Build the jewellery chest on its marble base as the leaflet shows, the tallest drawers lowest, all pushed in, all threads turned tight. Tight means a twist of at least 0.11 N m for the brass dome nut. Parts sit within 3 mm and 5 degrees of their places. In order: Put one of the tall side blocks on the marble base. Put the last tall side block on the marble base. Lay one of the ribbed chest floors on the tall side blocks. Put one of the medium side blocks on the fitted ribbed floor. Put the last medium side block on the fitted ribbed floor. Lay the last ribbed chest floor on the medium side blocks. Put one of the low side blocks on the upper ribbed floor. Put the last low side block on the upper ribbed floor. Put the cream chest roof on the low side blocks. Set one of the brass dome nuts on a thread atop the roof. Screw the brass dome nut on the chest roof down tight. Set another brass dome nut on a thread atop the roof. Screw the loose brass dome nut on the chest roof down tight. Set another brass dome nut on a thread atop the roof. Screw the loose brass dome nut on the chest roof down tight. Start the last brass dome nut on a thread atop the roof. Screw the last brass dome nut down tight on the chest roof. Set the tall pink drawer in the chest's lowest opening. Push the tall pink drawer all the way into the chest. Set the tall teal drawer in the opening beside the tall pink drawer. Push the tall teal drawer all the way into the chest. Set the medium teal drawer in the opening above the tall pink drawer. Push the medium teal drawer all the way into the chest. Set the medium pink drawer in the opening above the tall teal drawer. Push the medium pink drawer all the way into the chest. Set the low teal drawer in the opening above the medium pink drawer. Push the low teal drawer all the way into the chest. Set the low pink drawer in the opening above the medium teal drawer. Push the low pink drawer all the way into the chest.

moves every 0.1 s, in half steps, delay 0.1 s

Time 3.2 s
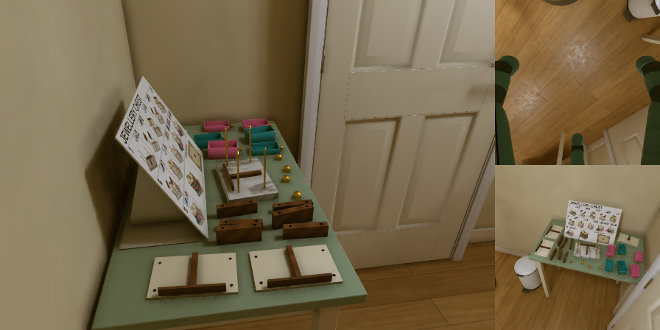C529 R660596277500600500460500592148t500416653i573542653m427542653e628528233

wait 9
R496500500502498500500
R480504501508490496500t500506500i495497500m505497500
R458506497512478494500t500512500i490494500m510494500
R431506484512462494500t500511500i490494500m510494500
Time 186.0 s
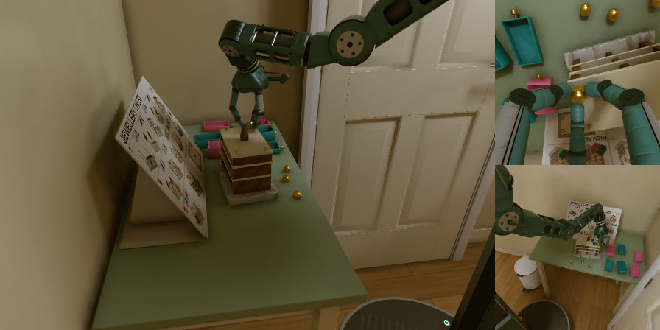C529 R503594480500600499459499409021t500482652i517510652m483510653e558536441

R498502502500388500500t500498500
R500502500500388500500i501500500
R502504498500388502500t500499501i501500501
R502502496502412502500t500504500i497499501m504498500
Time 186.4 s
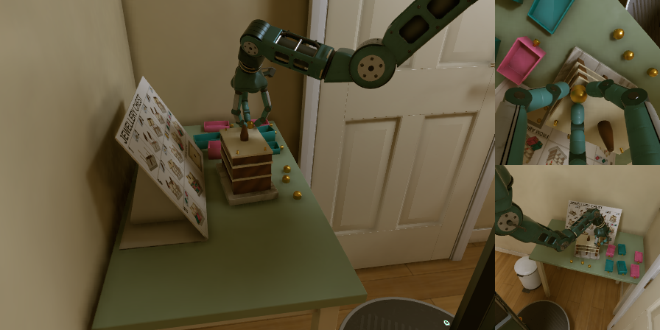C529 R502594480501600499538499408026t500479652i518511652m481511652e569546439

R502502498502458502500t500504500
R502502500t500505500i496498500m504498500
Rt500499500i495497500m504498500
R500500502500526498500i499500500m504498500
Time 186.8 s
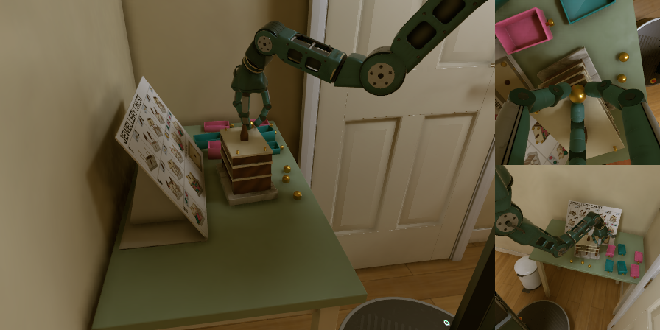C529 R502594480500600500571500430020t500482653i516509653m484509652e574549439

R500498502498568498500t500505498i494497497m505497497
R498498504500600500500t500511496i489493493m511494493
R500498504502610500500t500511496i488493493m513493493
R502496502502612500500t500511495i487492493m514492492
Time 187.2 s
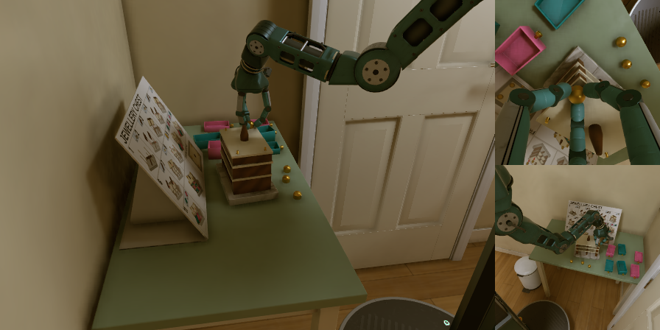C529 R503595480500600499545499411018t500482652i515508652m485509653e569546439

R502496502500612500500t500511495i485492492m516491491
R502496500500610500500t500512494i485492491m517491490
R500498500500606500500
R498500500500588498500t500507497i491495496m510494495
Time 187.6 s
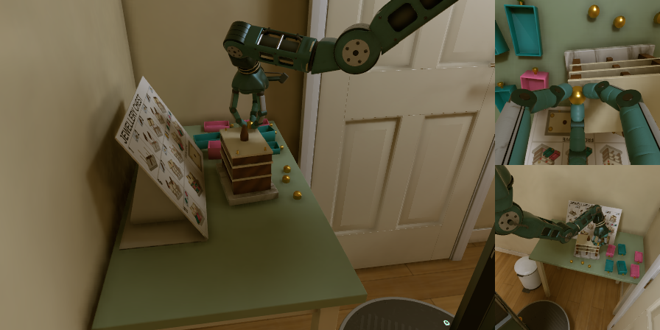C529 R503595480499600500457499410016t500484652i514508652m485508652e558536441

R500498500500550498500t500501500i499499500m501499500
R500498500500502500500t500499500i501500500m499501500
R502496502500450500500t500499500i501501500m498501500
R504496502500414500500t500498499i501501499
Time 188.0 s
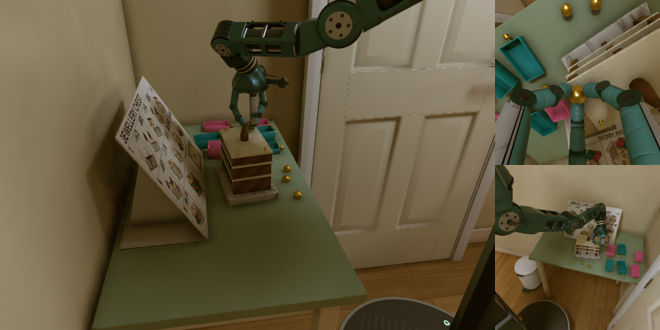C529 R503595480500600500425500434018t500483653i515509652m485509653e551526444

R504498502500396500500t500498500i501501500m498501500
R500500500500392500500t500498500i501501500m498501500
R498500500500388500500i501501500
R496500500500388500500t500499500
